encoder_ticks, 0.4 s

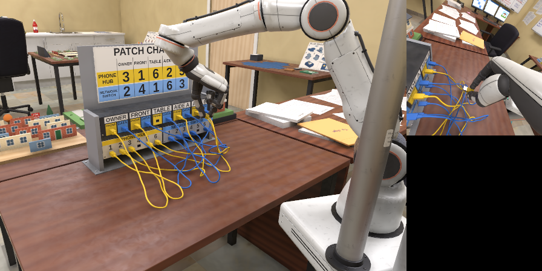R joints -49 23 82 -73 121 102, 513 305 196, 19 -1 -98, 2 -100 2, 0, tips 22 50 177, 24 79 178, 9 64 89, -14 61 79, -31 59 72. Torso joints 369. Base. Camera -485 611 508, 90 -26 -36, -27 -96 2
1490,2313,2983,1215,3425,3214,0,22,50,177,24,79,178,9,64,89,-14,61,79,-31,59,72,369,0,0,2048

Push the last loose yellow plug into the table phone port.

1416,2338,2951,1237,3302,3157,0,28,88,161,30,42,159,9,64,88,-15,61,79,-30,58,73,369,0,0,2048
